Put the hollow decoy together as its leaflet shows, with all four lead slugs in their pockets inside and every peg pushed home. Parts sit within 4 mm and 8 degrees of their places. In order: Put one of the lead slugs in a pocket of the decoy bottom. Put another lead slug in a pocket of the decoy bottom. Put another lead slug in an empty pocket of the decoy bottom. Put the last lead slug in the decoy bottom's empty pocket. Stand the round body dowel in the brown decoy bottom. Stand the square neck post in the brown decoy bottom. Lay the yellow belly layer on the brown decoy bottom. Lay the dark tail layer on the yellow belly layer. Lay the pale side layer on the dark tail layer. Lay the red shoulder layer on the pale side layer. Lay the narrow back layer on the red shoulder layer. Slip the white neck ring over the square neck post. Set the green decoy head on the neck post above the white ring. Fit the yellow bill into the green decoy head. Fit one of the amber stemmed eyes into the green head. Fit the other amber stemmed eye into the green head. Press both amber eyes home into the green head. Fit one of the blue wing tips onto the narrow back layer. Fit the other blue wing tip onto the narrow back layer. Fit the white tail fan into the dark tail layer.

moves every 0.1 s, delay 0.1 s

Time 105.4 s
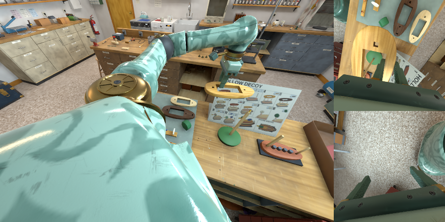C548 R526690148474589463476531592110e480602156 L568582364500600500513500599025e496540363 E569548

hold
L499500500
hold
hold
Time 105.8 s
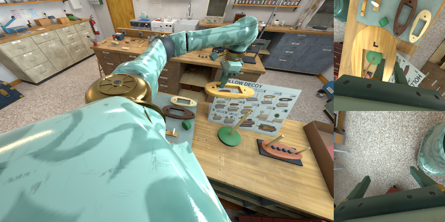C548 R526690148474589463476531592110e480602156 L568582364500600500513500599025e496540363 E569548

hold
B501499500
B504497498
B509494495
B514491493
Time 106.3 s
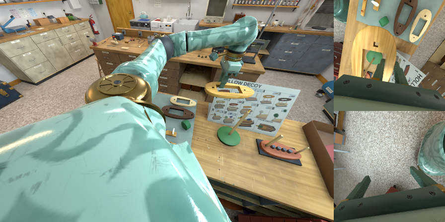C548 R527690148475589463476531592110e481602156 L568582364500600500513500599025e496540363 E569548

B518487491
B522484489
B526482487
B529480486
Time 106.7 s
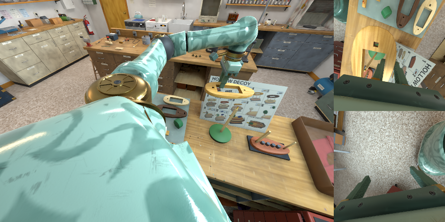C548 R527690148475589463476531592110e479602157 L568582364500600500513500599025e494540364 E569548

B531477485
B533476484
B534475483
B535475482
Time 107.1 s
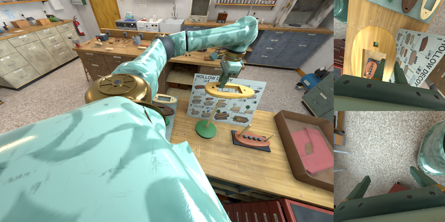C548 R526690148475589463476531592110e479602157 L568582364500600500513500599025e493540364 E569548

B536474482
B535475482
B534476483
B532477484
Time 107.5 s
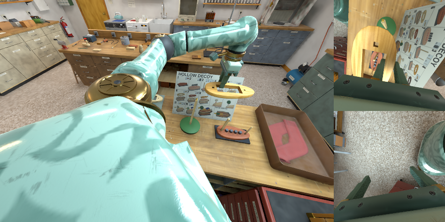C548 R526690148474589463476531592110e478602157 L568583364500600500513500599025e493540364 E569548

B529479485
B526481487
B523483489
B520486490
